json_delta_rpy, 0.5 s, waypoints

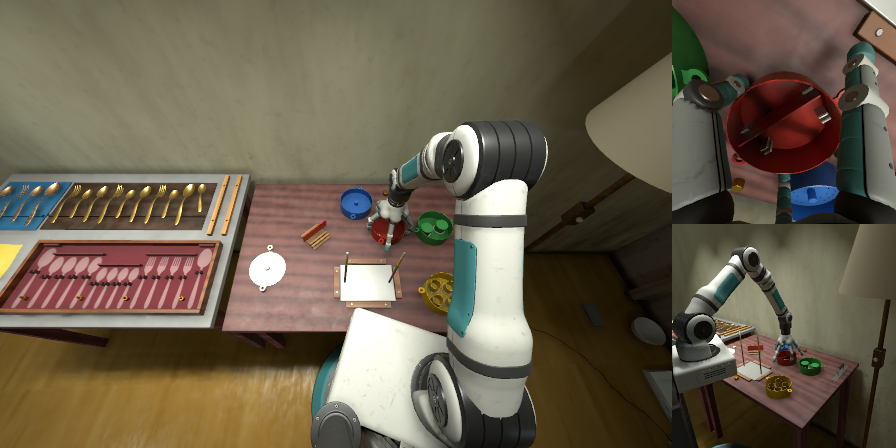R 560 185 41, 0 0 -100, 15 99 0, 126, tips 0 -73 146, 100 -32 140, 42 58 147, -41 56 147, -94 -30 144. Base. Camera 9 210 847, 51 17 -84, 32 -95 0

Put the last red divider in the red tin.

{"arm": {"position": {"x": -0.7, "y": -0.8, "z": 24.5}, "rotation": {"roll": -0.1, "pitch": 0.0, "yaw": 0.0}, "grip": 0.89, "thumb": {"thumb_x": 0.0, "thumb_y": -6.4, "thumb_z": 0.5}, "index": {"index_x": 7.0, "index_y": -2.0, "index_z": -5.0}, "middle": {"middle_x": 5.3, "middle_y": 6.7, "middle_z": 0.0}, "ring": {"ring_x": -5.2, "ring_y": 6.6, "ring_z": 0.0}, "little": {"little_x": -13.9, "little_y": -4.9, "little_z": -10.0}}}
